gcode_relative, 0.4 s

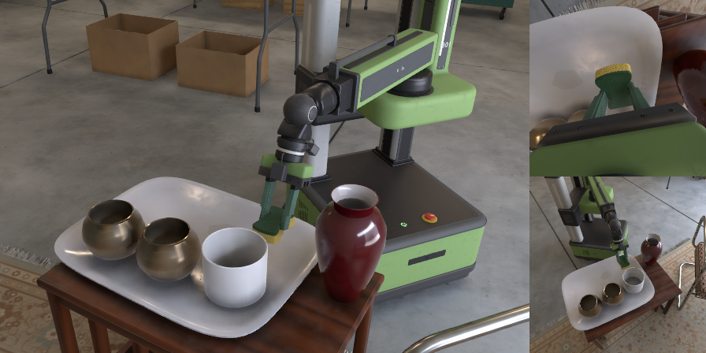R 379 -568 535, 23 -31 -92, 80 59 0, 44. Camera 1305 -988 1253, -79 34 -51, 38 92 2

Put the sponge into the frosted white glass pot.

G91 G1 X-0.2 Y0.1 Z40.0 A-0.2 B-0.1 C0.0 S40.9
